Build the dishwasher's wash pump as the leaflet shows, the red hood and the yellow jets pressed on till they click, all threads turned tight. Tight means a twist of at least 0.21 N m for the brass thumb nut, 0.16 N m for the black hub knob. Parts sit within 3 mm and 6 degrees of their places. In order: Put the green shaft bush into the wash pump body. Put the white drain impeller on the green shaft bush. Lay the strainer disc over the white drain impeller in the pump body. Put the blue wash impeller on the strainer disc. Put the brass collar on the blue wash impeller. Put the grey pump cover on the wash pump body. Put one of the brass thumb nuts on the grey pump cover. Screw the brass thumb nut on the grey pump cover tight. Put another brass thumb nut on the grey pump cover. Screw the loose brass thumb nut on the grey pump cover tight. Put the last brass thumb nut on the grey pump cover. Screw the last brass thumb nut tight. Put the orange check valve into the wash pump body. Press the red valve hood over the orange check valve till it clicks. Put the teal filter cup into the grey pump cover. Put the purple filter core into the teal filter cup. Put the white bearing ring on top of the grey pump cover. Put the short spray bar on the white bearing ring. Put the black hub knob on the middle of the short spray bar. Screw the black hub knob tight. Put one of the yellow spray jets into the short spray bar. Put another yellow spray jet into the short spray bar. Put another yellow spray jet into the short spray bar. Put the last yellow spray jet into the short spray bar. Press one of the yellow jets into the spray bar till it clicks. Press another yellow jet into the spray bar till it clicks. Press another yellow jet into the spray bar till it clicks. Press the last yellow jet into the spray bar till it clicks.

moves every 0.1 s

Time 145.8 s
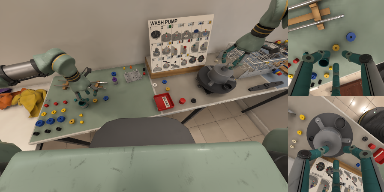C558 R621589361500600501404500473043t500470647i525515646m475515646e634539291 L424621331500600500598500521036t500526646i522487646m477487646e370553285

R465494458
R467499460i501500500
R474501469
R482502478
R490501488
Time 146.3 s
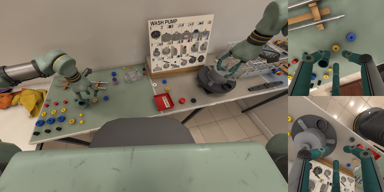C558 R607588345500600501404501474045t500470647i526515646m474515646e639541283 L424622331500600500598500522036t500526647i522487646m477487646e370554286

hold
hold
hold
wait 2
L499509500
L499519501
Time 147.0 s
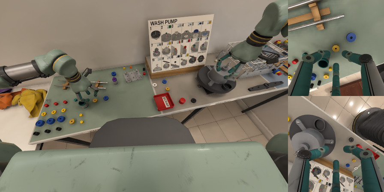C558 R607588345500600501404500473045t500470647i526515646m474515646e639542282 L424623331500600500598500522036t500526647i522487646m477487646e370554286

L500528501
L500529501
L500525500
L499519499
L500512499
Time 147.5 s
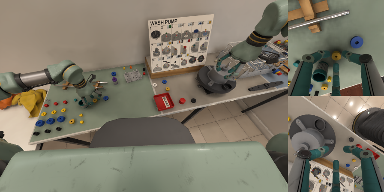C558 R607588345500600501404500473045t500470647i526515646m474515646e639541282 L424635332500600500598500522036t500526647i522487646m477487646e371560287

L500506499
L500502499
hold
hold
hold
Lt500495500i496502500m504502500
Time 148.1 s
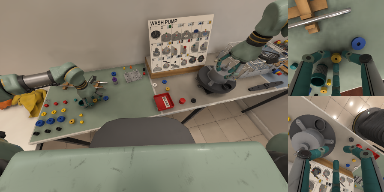C558 R607588345500600501404500473045t500470647i526515646m474515646e639541282 L424637332500600500598500522036t500526647i522487646m477487646e372561287

L499500499
Lt500495500i496502500m504502500
Lt500495500i496502500m504502500
Lt500495500i496502500m504502500
L500498499t500499500i496503500m504502500
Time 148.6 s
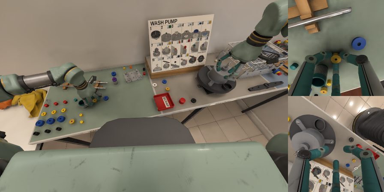C558 R607588345500600501404500473045t500470647i526515646m474515646e639541282 L423637332500600500598500522024t500519647i517489647m482489647e372561287

L501489499t500497498i496503498m504503498
L503479500t500492496i490506495m510506495
L510467504500501500500t500486494i485509491m516509491
L519461510500502500500t500487494i485509491m516509491
L534462517500503500500
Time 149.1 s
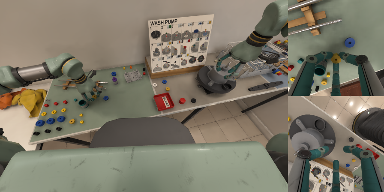C558 R607588345500600501404500473045t500470647i526515646m474515646e639541282 L427627334500600500598500521021t500518646i516491646m483490646e373557290

L545468524500504500500
R500499499 L555475528500505500500
L558480530500506500500
L556483528500505500500
L548486524500504500500
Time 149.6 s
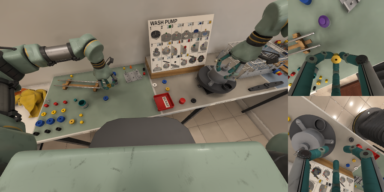C558 R607588344500600501404500473045t500470647i526515646m474515646e639541282 L453615347500600500599500513021t500518646i516491646m483490646e390551309

L536489518501503500500
L524493512
L512496506
Li485507492
hold
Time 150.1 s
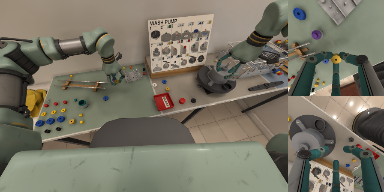C558 R607588344500600501404500473045t500470647i526515646m474515646e639541282 L462613352500600500599500511021t500518646i516491646m483490646e400550317

hold
hold
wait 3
L498499498
hold
hold
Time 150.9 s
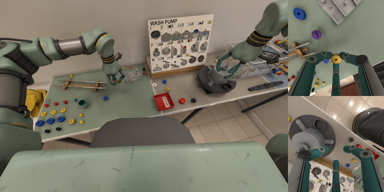C558 R607588344500600501404500473045t500470647i526515646m474515646e639541282 L461613352500600500599500511021t500518646i515491646m483490646e400550316

hold
hold
B501495499
B503488497
B505479495
B508471493
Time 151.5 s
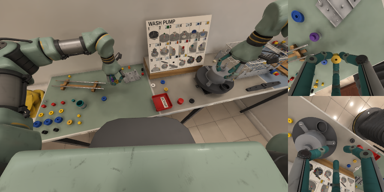C558 R607588345501600501404501473045t500470647i526515646m474515646e641541283 L462613352500600501599500511021t500518646i515491646m483490646e402550317

B510462491
B511455489
B512450488
B513445487
B514441486
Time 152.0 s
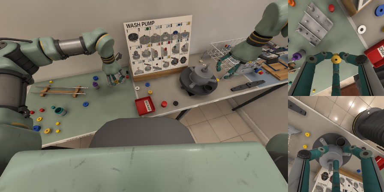C558 R607588344500600501404500473045t500470647i526515646m474515646e639541282 L462613352500600500599500511021t500518646i515491646m483490646e401550316

L500498499 B515439486
B516437485
Lm516510491 B516436485
B515437485
B514440485
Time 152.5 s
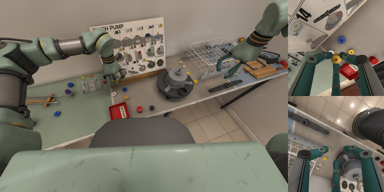C558 R607588344500600501404500473045t500470647i526515646m474515646e639541282 L461613352500600500599500511021t500518646i515490646m483491646e400550316

R498497497 B514444486
B513448488
B511453489
B510460490
B508468492
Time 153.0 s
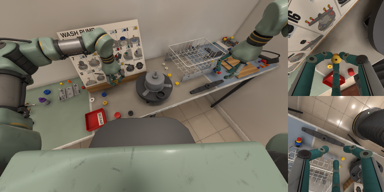C558 R606588344500600501404500473045t500470647i526515646m474515646e640541282 L461613352500600500599500511021t500518646i515490646m483491646e401550317

B506476494
B504484496
B502493498
hold
Li486508493m517509490
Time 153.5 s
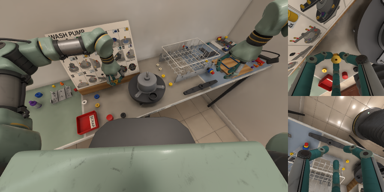C558 R606588344500600501404500473045t500470647i526515646m474515646e638541282 L460613352500600500599500511021t500518646i515490646m483491646e399550316

hold
hold
hold
hold
hold
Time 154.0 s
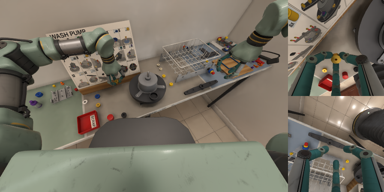C558 R607588344500600501404500473045t500470647i526515646m474515646e639541282 L461613352500600500599500511021t500518646i516491646m484490646e400550316

hold
hold
hold
hold
L508497503
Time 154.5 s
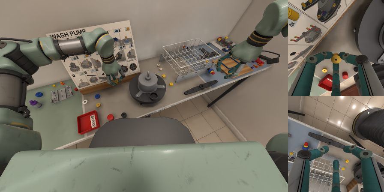C558 R607588344500600501404500473045t500470647i526515646m474515646e639541282 L461613352500600500599500511021t500518646i516491646m484490646e400550316

L517494508
L532490516
L543487522
L552484527
L556484529
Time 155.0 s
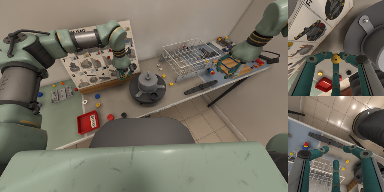C558 R607588344500600501404500473045t500470647i526515646m474515646e639541282 L474610359500600500599500511021t500518646i516491646m484490646e416547324

L554484528
L549487525
L538496519500501499500
L527507513
L515514507
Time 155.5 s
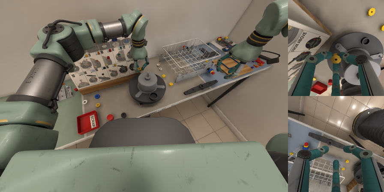C558 R606588344500600501404500473045t500470647i526515646m474515646e638541282 L497606371500600499599500510021t500518646i516491646m484490646e440545329

L506515503501500500500
L501510500i485507492m516510491
L499506499
hold
hold
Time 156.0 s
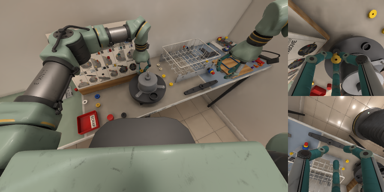C558 R606588344500600501404500473045t500470647i526515646m474515646e639541282 L499611372500600500599500510021t500518646i516490646m483491646e443548330

hold
hold
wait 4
L500501498
L500503499
L500505499
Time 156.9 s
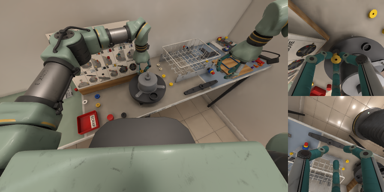C558 R606588344500600501404500473045t500470647i526515646m474515646e639541282 L500613372500600500600500510021t500518646i516490646m483491646e443548330

L499504499
L499504498
L499503498
hold
hold
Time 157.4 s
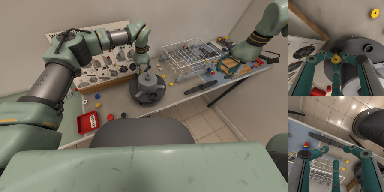C558 R606588344500600501404500473045t500470647i526515646m474515646e639541282 L500615372500600500600500510021t500518646i516490646m483491646e443550330

hold
L499502499
L499505499500501500500
L499505498500508500500
L499501498500515500500
L499499498500520500500
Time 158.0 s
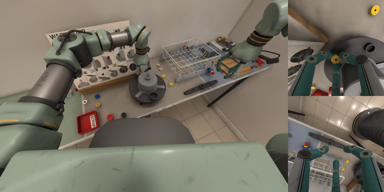C558 R606588344500600501404500473045t500470647i526515646m474515646e639541282 L500616372500600500600500501021t500518646i515490646m483491646e443550330

L499499498500522500500
L499499498500522500500e503501500
L499499498500521500500
L499499498500514500500
hold
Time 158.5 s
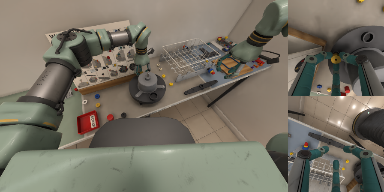C558 R606588344500600501404500473045t500470647i526515646m474515646e638541282 L500616372499600500595500470021t500518646i515490646m483491646e443550330

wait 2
Lt500494498i493504497m509505496
Lt500499500i499500500m501500500
Lt500502500i501499500m499499500
Lt500503500i502499500m498499500
Lt500504499i503499499m497499499
Lt500506500i505498500m495497500
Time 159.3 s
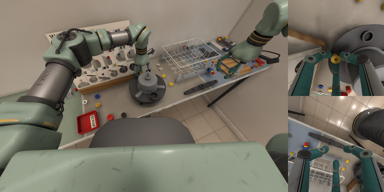C558 R606588344500600501404500473045t500470647i526515646m474515646e639541282 L500616372499600500595501469027t500521646i518489646m481489646e443550330

Li505498500
hold
hold
Lt500501500
L501498501500501499500
